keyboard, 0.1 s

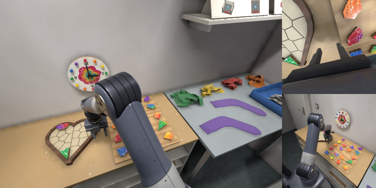R -231 638 417, 3 100 -9, 96 -1 27, 52. Base. Camera 709, 0 63 78, 100 0 0

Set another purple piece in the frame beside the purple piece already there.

> d9 f1 w11 i1 e1 z6
